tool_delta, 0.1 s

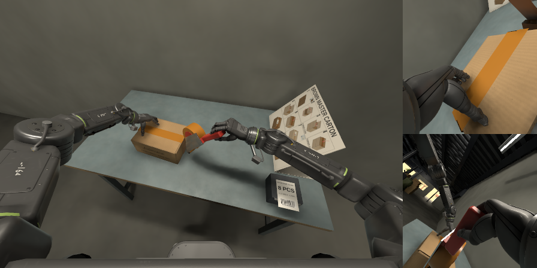R 50 425 356, -78 56 26, -54 -83 18, 15, tips 20 21 104, 20 52 105, 4 46 104, -8 36 47, -18 35 43. L -272 591 530, 2 100 2, -64 2 -77, 81, tips 13 11 103, 18 -89 104, 3 -89 105, -11 -90 102, -23 -88 85. Base. Head 0 50. Camera 706, 0 77 64, 100 0 0

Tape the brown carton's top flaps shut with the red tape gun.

R502477503485499500485t498542477i497482493m501493496r500500500l500500500 L501501508500500500500t500500500i500500500m500500500r500499500l500500500 B500500500
